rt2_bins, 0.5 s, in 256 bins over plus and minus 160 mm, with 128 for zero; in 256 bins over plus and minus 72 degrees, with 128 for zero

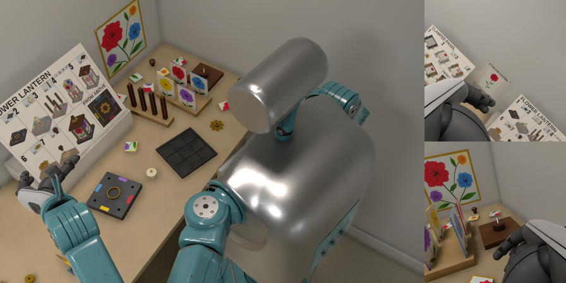R 494 -360 79, 31 74 -60, 92 -39 0, 39, tips 15 10 125, 15 84 125, 6 44 74. L 317 429 575, 69 -64 -33, -55 -76 34, 96, tips 15 12 123, 21 -106 124, 4 -106 125. Base. Camera -256 510 1279, 44 -42 -80, -70 -71 -2

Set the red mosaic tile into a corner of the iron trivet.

0 158 155 89 128 129 129 150 128 128 128 128 128 128 128 128 128 128 128 128 128 128 128 0 128 128 128 128 128 128 128 128 128 128 128 128
